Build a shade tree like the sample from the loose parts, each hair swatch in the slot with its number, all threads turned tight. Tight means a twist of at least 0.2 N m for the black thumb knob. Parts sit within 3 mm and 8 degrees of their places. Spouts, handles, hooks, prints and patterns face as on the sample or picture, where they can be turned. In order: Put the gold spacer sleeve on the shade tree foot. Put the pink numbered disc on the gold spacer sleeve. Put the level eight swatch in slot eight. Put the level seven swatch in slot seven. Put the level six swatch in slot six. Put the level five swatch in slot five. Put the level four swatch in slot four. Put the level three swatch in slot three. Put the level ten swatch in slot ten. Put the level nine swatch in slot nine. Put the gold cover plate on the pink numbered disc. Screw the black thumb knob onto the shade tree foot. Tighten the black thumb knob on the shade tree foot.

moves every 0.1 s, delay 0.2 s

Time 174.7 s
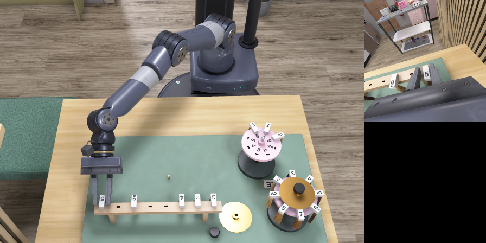C553 R446756373502550413400500498025e492723494

hold
R501498501500500500485
hold
hold
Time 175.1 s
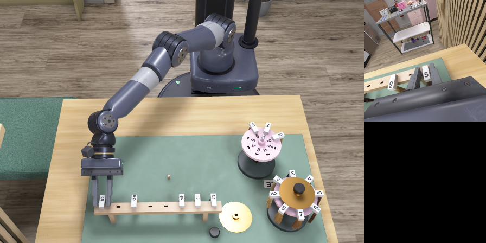C553 R446757373501550413400500499022e492723494

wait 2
R501499500500500500495
hold
R501499501
hold
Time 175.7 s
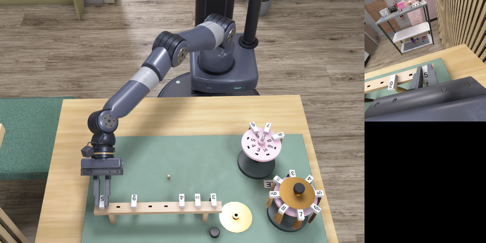C553 R446757373501550413400500499014e492723494

R501498501
R501493501
R501486502
R501482509
R501483518500499500500
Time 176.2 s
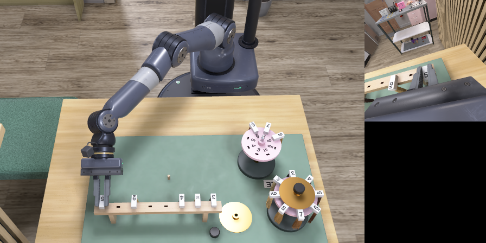C553 R446755373501550413400500499014e493723494

R507486523500497500500
R517491525500495500500
R530494526500491500500
R541495527500487500500
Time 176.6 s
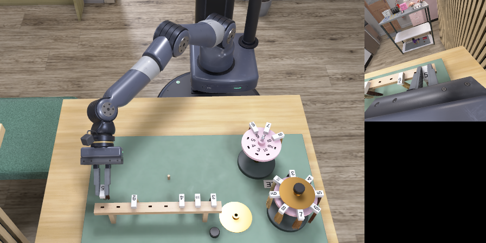C553 R448749381504550413400500496014e495710502

R548495528500485500500
R551495527501484500500
R551495525501483500500
R550495525500483500500
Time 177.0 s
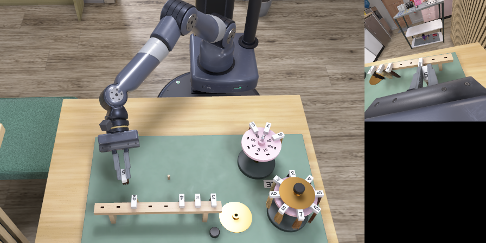C553 R464747391517549415402500480014e501699508

R551495526500483500500
R552495526500483500500
R551496526500484500500
R550496526501484500500
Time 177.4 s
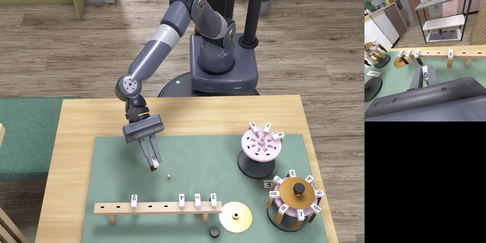C553 R489745403540550423411499454014e510689517

R551495527501483500500
R550496527500483500500
R550496526500483500500
R550496525501484500500
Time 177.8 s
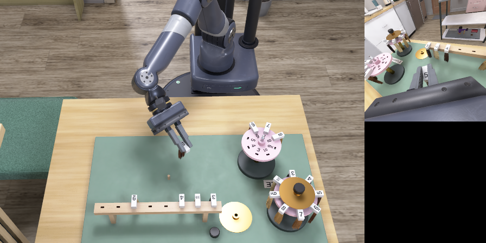C553 R511744415557550435425499434014e517683522

R551496524501484500500
R550497520500484499500
R549498512500485499500
R545500505500487500500
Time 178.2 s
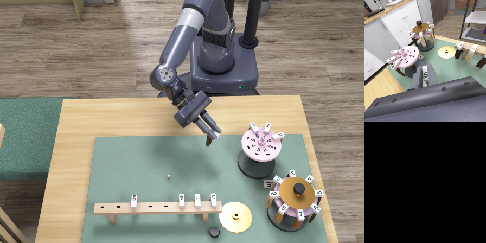C553 R533742425571550450443500418014e523680526

R534503500500490500500
R522505497500494500500
R510506498
R503504500
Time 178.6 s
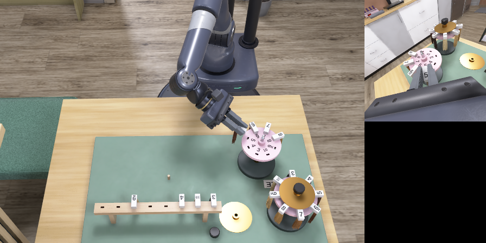C553 R550743427578550463457500410014e526681523

R500502501
hold
R499500500
hold
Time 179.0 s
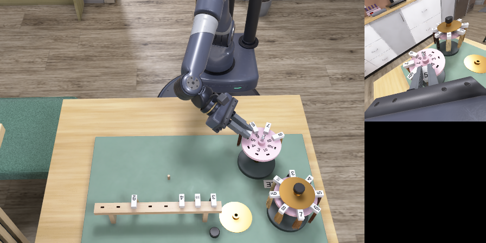C553 R552745426579550464459500409014e527682521

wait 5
R499500501
hold
hold
hold
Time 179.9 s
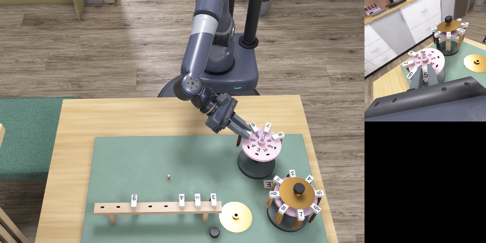C553 R552745426579550464459500409014e527682521

R500500500
R500502500
R500503500
R499504500
R499504500
R499504501
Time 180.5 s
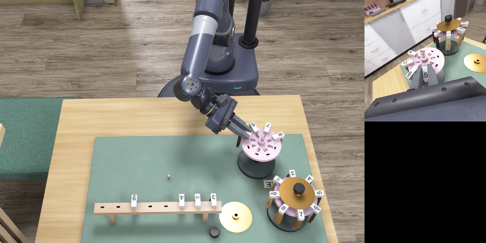C553 R552746426579550464459500409014e526682520

R499503501
R500502501
R500501501
hold
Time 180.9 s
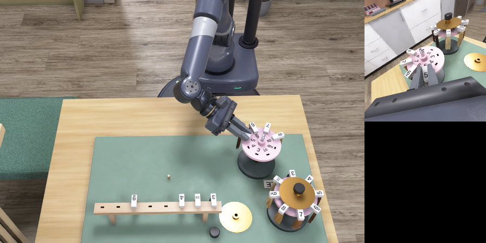C553 R552748426579550464459500409014e526683520

hold
R500500502500502500500
R500500503500506500500
R502500505500511500500
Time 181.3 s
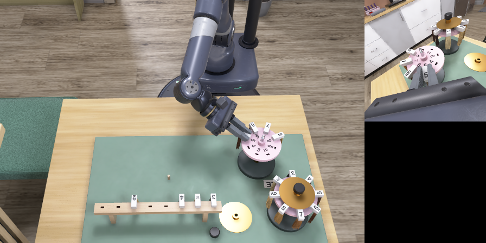C553 R552748426579550464458500409014e526682520

R503500506500515501500
R503499506501517501500
R503499506501517500500
R504500506500518500500
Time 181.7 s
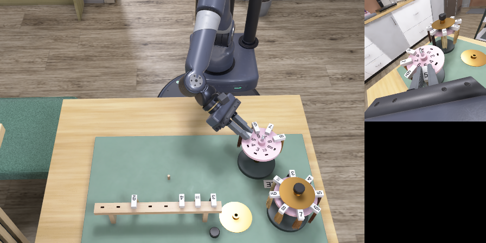C553 R553748427571550450442499418014e530678530

R504500505500518500500
R505500505500518501500
R505500505501518501500
R505499505500517500500
